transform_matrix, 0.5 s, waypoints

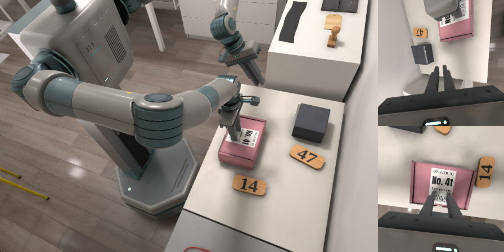R 568 17 76, 9 0 -100, 0 -100 0, 35. L 603 206 182, 51 -1 -86, -86 0 -51, 13. Base. Camera 754 -502 930, -36 47 -81, 90 39 -17
right matrix: 0.996 0.003 0.090 0.568 0.003 -1.000 -0.003 0.017 0.090 0.003 -0.996 0.076; gripper: 0.035
left matrix: -0.002 -0.862 0.507 0.603 -1.000 -0.002 -0.007 0.206 0.008 -0.507 -0.862 0.182; gripper: 0.013
base: 0.000 0.000 0.000

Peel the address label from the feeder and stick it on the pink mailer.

right matrix: 0.996 0.011 0.092 0.567 0.012 -1.000 -0.003 0.017 0.092 0.004 -0.996 0.078
left matrix: 0.007 -0.865 0.502 0.604 -1.000 -0.008 0.000 0.207 0.004 -0.502 -0.865 0.182
